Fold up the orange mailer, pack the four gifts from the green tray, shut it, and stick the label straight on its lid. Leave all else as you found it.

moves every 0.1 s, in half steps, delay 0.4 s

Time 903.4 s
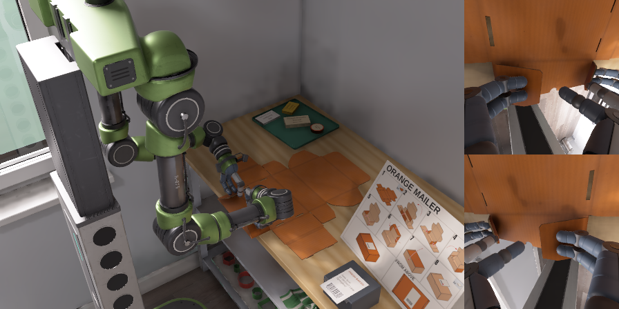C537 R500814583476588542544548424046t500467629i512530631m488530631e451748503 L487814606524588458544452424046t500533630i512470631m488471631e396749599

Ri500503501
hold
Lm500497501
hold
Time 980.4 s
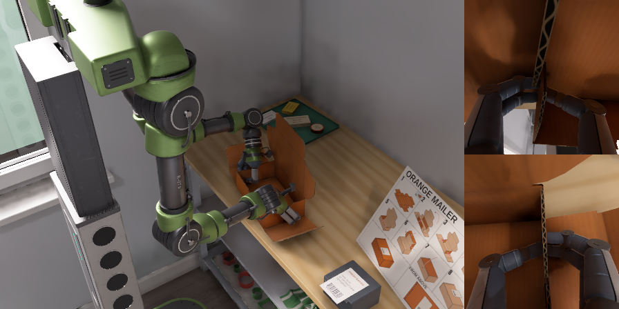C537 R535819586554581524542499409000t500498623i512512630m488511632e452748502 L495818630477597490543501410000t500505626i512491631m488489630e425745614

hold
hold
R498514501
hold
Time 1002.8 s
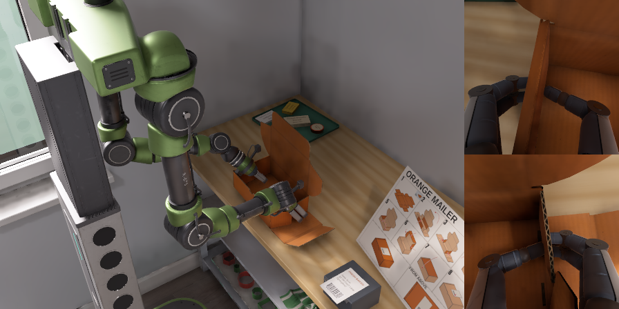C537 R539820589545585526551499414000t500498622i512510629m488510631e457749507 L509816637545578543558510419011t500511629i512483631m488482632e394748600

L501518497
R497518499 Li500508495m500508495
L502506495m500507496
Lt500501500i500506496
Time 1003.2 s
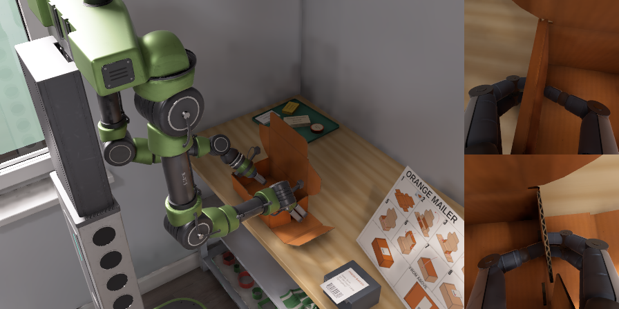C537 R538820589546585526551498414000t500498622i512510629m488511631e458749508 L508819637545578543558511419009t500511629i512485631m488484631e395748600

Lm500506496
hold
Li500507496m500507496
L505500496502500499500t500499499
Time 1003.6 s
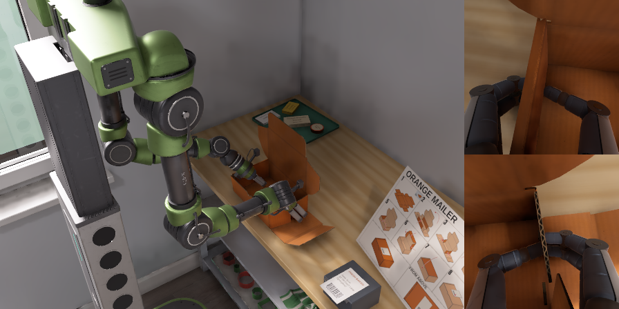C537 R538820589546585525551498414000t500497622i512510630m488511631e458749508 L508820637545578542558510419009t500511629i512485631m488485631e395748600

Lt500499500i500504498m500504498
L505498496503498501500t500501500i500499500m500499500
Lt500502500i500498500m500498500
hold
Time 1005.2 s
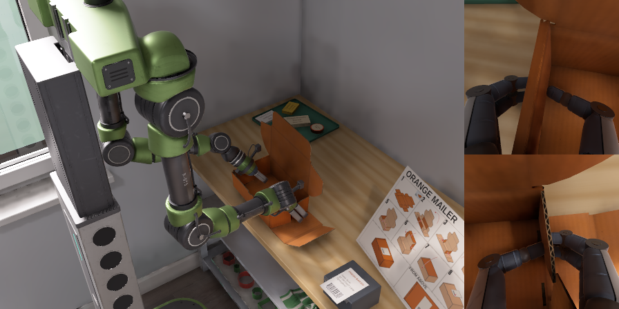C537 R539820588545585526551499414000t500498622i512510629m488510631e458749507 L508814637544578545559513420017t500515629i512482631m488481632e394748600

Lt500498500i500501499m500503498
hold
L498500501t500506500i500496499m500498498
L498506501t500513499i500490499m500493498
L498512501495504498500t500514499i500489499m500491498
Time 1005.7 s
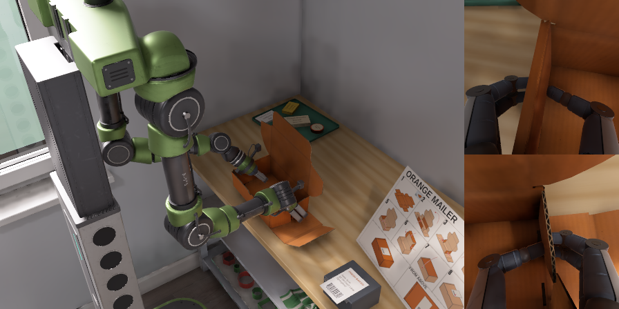C537 R539820589545585526551499414000t500498622i512510629m488510631e458749507 L508814637544578545559513421016t500515629i512482631m488481631e394748600

L499518498t500512499i500495500m500493500
L501520497t500507500i500500501m500498501
L500520496497502499500t500504500
L503520497499502498500t500498501
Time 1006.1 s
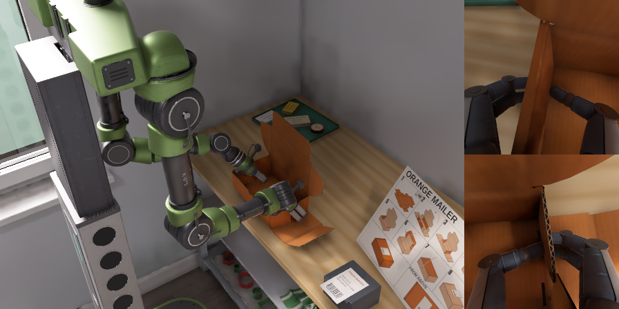C537 R539820589545585526551499414000t500498622i512510629m488510631e458749508 L508815637544578545559512420032t500525629i512475630m488477629e394748600

L503520497499502498500t500496501
L505518496t500498500i500502500m500502500
L506514493497500503500t500493496i500507497m500506498
L508510493496500506500t500488493i500510495m500510496
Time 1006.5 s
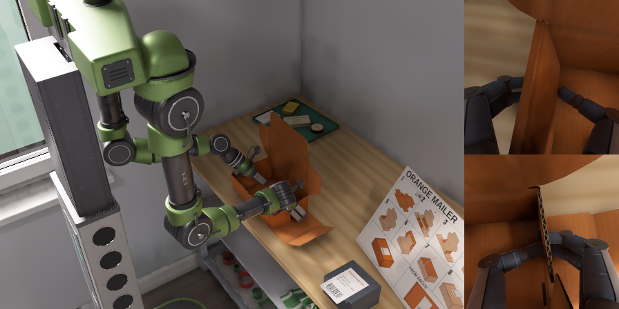C537 R539820589546585525551498414000t500498622i512510629m488511631e458749508 L508818636546578542558510419040t500531629i512475631m488474630e394748600

L508506493t500490495i500508497m500507497
L509504494500498504500t500494499i500507499m500506499
Lt500501503i500505500m500504500
Lt500504503i500504499m500503500
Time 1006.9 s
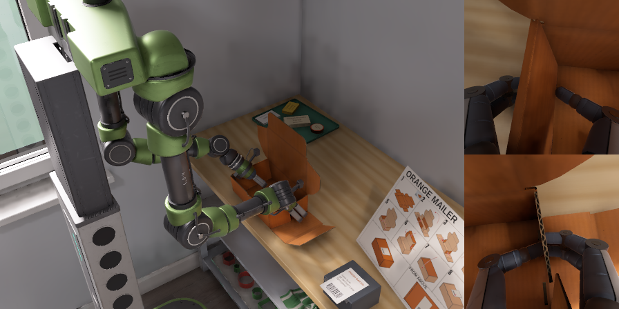C537 R538820589546585525551498414000t500497622i512510630m488511631e458749508 L508820636547580538556507417029t500524627i512478629m488478629e395748600

Lt500505503i500503500m500502500
Lt500504502i500502500
Lt500503502m500501500
Lt500503501i500502500
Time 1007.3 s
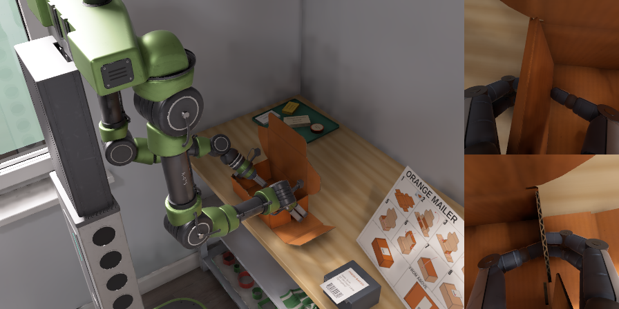C537 R539820589546585525551498414000t500497623i512510630m488511631e458749508 L508820635546580538555507417026t500521627i512479630m488479630e396749600

Lm500501500
Li500502500m500501500
hold
Li500501500
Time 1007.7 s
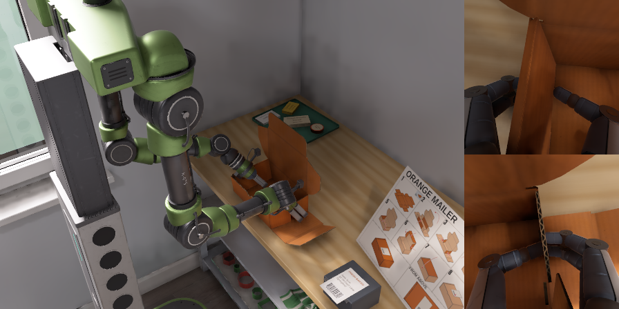C537 R539820589546585525551498414000t500497623i512510630m488511631e458749508 L508820635547580537555507417031t500526629i512478630m488478630e396749600

L506506498500498506500m500501500
L504510499494498513500
L504512500490498519500
L503512503487498522500
L503510503488498524500
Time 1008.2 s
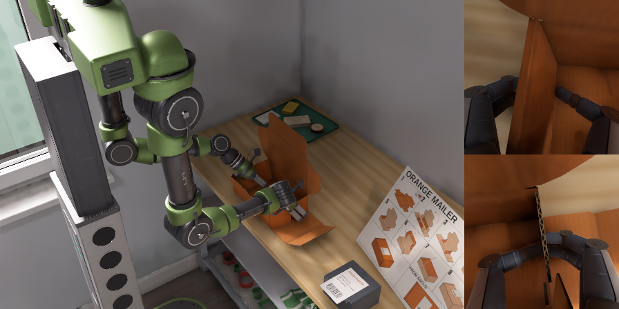C537 R539820589546585525551498414000t500497623i512510630m488511631e458749508 L508820635547580537555507417033t500527629i512478631m488478630e396749600

L501510502486498525500
L500512500487500527500
L500512500487500527500
L500512500487500527500m500501500
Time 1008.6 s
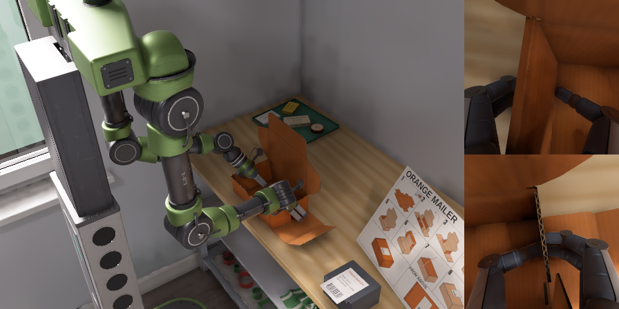C537 R539820589546585525551498414000t500497623i512510630m488511631e458749508 L508821635539586532554506416033t500527629i512477631m488477630e401749602

L499510498487500527500
L497510499489500522500
hold
hold
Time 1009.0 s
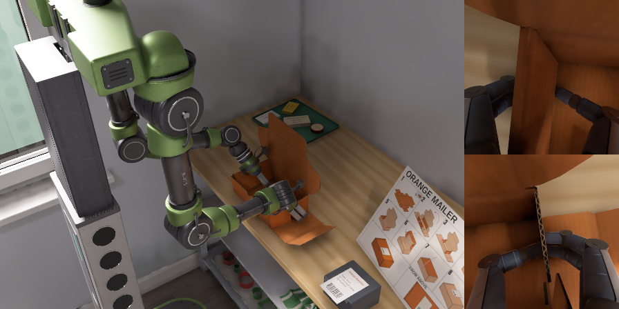C537 R539820589546585525551498414000t500497623i512510630m488511631e458749508 L509821635527593525554507416033t500527628i512477631m488477631e408748605

hold
hold
L496504500499502496500t500496500i500506498m500505498
L494498502497504486500t500489496i500511496m500510496
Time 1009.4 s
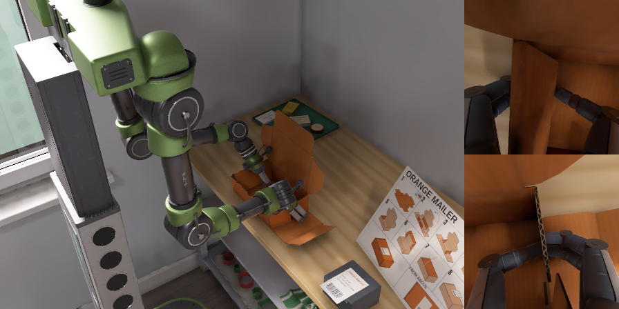C537 R539820589546585525551498414000t500497623i512510630m488511631e458749508 L508821635519596520553507416033t500527628i512477631m488477631e411748606

L494490502496504478500t500482491i500516492m500515492
L494484502494504474500t500483490i500516492m500515492
L496486501488508475500t500486493i500516493m500515494
L498490501481512475500t500491497i500516493m500515494
L498490501477514475500i500516493m500515494
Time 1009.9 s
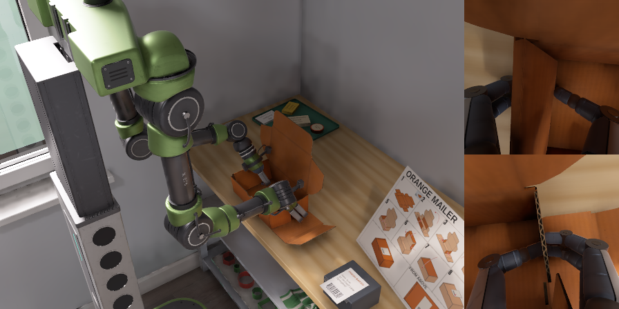C537 R539820589546585525551498414000t500497623i512510630m488511631e458749508 L508821636524595519552504415024t500522627i512481630m488481630e408748605

L500492500475514476500t500492497i500516493m500514494
L502494499475514476500t500491496m500513495
L504496499475516476500t500490495
L504494499475516476500
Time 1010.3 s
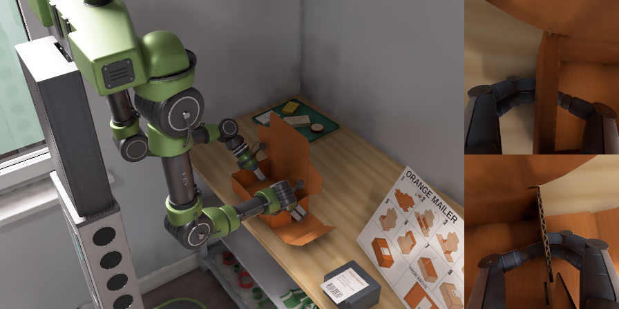C537 R539820589546585525551498414000t500498622i512511630m488511631e458749508 L507819636537592510548490413009t500513624i512487628m488487627e405749605

L502490499474516474500t500490494m500512494
L500490500478514478500t500492495i500515491
Lt500494496m500513493
Lt500494496i500514491
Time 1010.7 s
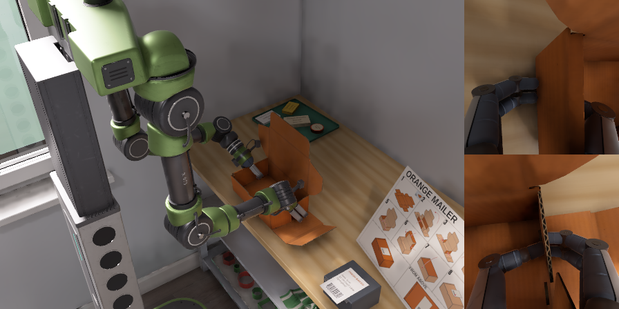C537 R539820589545585525551499414000t500498622i512511630m488511631e458749508 L507819636548587496540474412009t500513627i512487630m488487629e407748607

Lt500494496i500513492m500511494
hold
hold
R496514500500498504500t500505497i500491496m500490495 L501502497i500513493m500511495
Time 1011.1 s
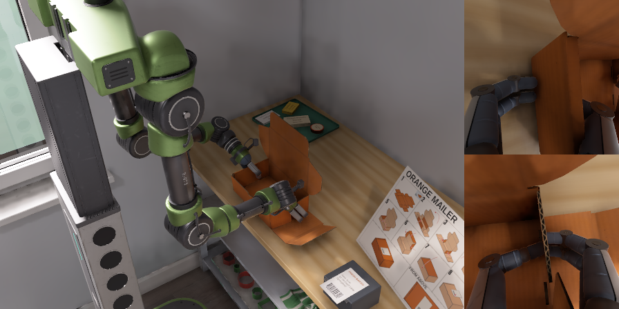C537 R539820589546585525551498414000t500498622i512511630m488511631e458749508 L507817636555583486533463413011t500514628i512486630m488486630e409748608

R496508500500496504500t500499500i500499500m500499500 L499506498
R498504501i500501500m500501500 L499510498
R498500501501496504500t500498500i500502500m500503500 L499510496
R500498500501496502500t500497500i500503500m500504500 L499506496
R499494498t500490502i500508500m500508499
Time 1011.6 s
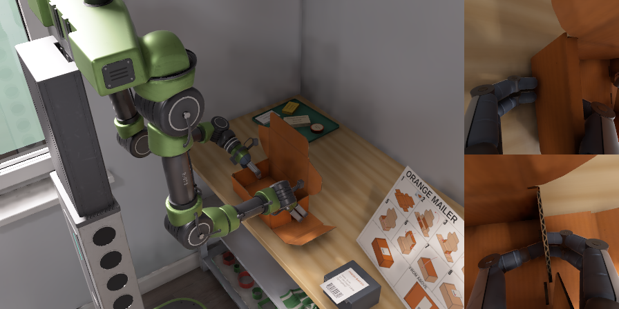C537 R539820589545586525551498414000t500497622i512511630m488511632e458749508 L507818636555582485532463413012t500515628i512486630m488486630e409748609

R500492496t500477505i500518500m500517499
R500492496t500474505i500520501m500524499 Lt500494496i500511493m500509495
R498486494499500503500t500481504i500513500m500523499 Li500509495m500508496
R495478493498500505500t500490502m500518499 Lt500495497m500507496
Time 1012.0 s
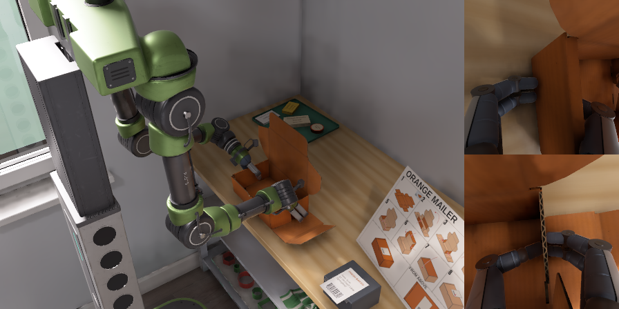C537 R539820589543586526553499415003t500494623i512514630m488514631e458749508 L508819636555582484532462413011t500515628i512487630m488487630e409748609

R492474490495500509500i500501500m500511500 Li500508496
R489474489495500509500 Li500507496
R483478483494500511500m500498501 Lm500505497
R475480480493500514500m500492501
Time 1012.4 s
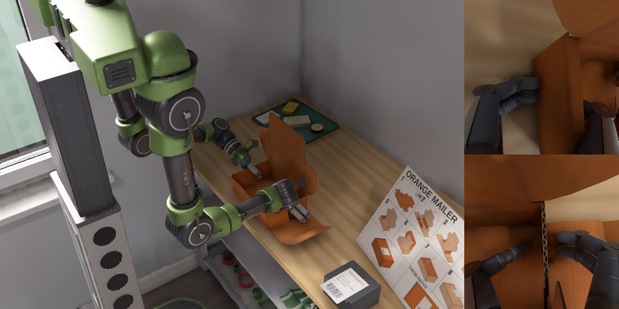C537 R539818588543587526553499415048t500469628i512532631m488535629e458749508 L508819636555582484531462413010t500515628i512489629m488488629e409748609

R464486474491500514500m500490501
R458488471489500515500t500500501
R456492470489500515500
R455492473491500514500
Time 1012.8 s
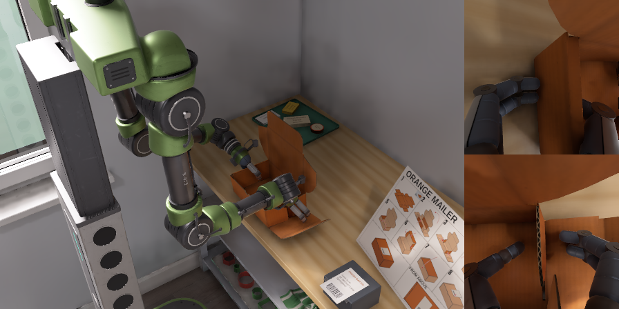C537 R536814586538590523553499415053t500467629i512532631m488541629e457749507 L508819636556581483530461413009t500515628i512489629m488489629e410748610

R460494492494500511500
R465494516
R470496533
R474492536
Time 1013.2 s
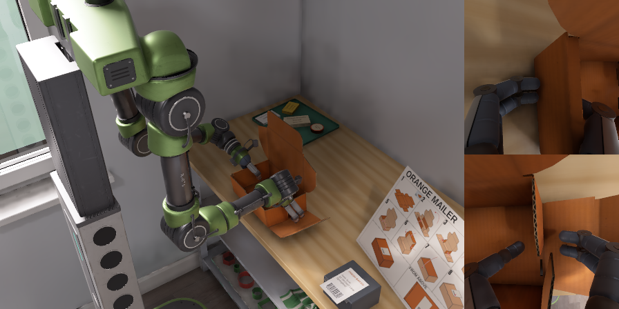C537 R530812582529594518553499415049t500467630i512532631m488533630e454749505 L508819636556581483530460413009t500515628i512489629m488489629e410748610

R483470522499500503500
R490442506
R485424510503498507500
R472424526510496513500
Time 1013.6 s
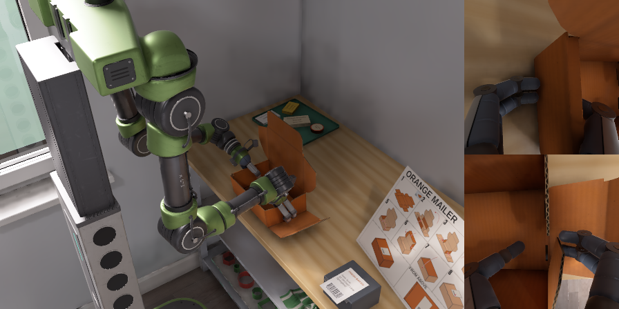C537 R524811584526595516553499415048t500467630i512532631m488532630e454749504 L508819636556581483530460413009t500515628i512489629m488489629e410748610

R455446555522492522500
R443468577533488530500
R433486590542486535500
R430496593546486533500
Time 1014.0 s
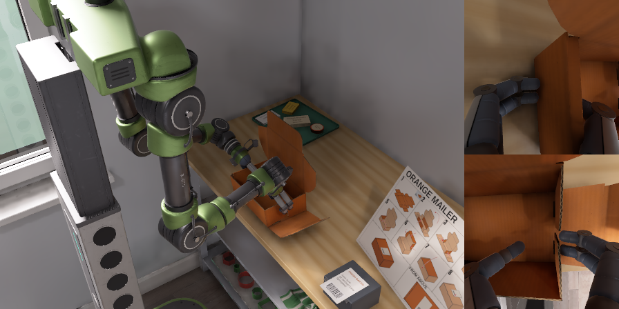C537 R521802587523596516554501416048t500467630i512532631m488532630e454749504 L508819636556581482530460413009t500515628i512489629m488489629e410748610

R434504587540488529500
R441512578533490523500 Lt500494496i500505497m500504498
R450520568525494518500
R456526561518496512500
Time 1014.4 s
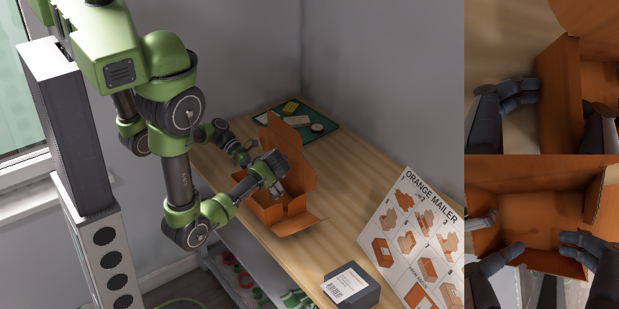C537 R511797600506594535557526422048t500467630i512532631m488532630e456749506 L508819636556581482530460413009t500515628i512490629m488489629e410748610

R460528557514496507500
R463528552511496506500
R473522535
R485510517
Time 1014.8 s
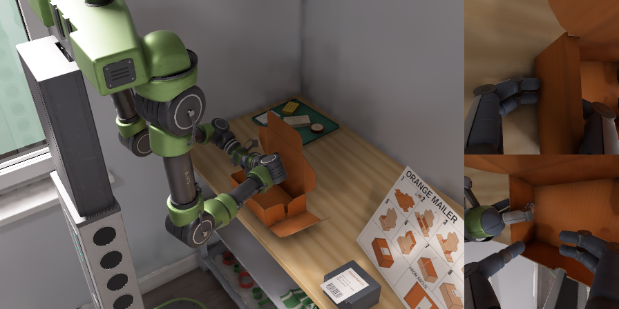C537 R501799614491586551556546431048t500467630i512532631m488532630e459749509 L508819636556581482530460413009t500515628i512489629m488489629e410748610

hold
R497500499
hold
hold
